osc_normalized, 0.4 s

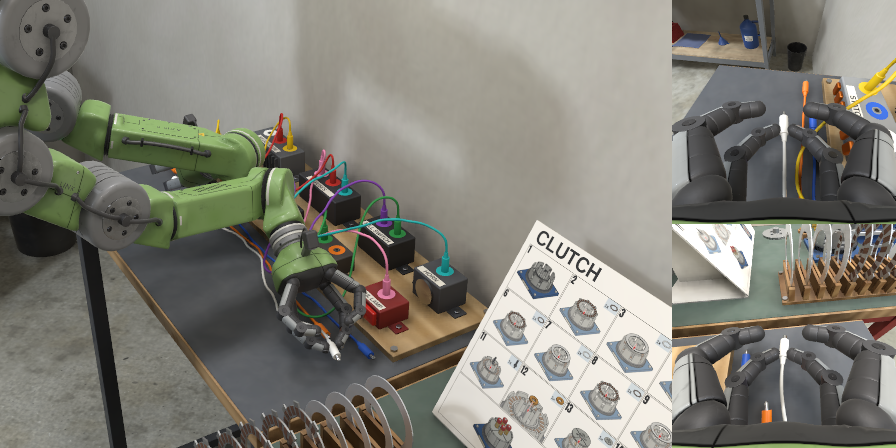R 408 -328 55, -8 -86 -50, -100 9 0, 36, tips 18 -26 131, 18 26 130, -18 10 144, -18 -13 146. L 422 247 55, -8 86 -50, 100 10 0, 36, tips 18 26 131, 18 -26 130, -18 -11 145, -18 12 145. Base. Camera -161 -1246 904, 45 72 -52, 85 -53 1

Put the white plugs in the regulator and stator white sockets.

[0.060, 0.032, 0.096, 0.122, -0.014, 0.001, 0.42, 0.000, 0.000, 0.000, 0.000, 0.000, 0.000, 0.000, 0.000, 0.000, 0.000, 0.000, 0.000, 0.042, -0.034, 0.091, -0.136, -0.021, -0.003, 0.42, 0.000, 0.000, 0.000, 0.000, 0.000, 0.000, 0.000, 0.000, 0.000, 0.000, 0.000, 0.000, 0.000, 0.000, 0.000]
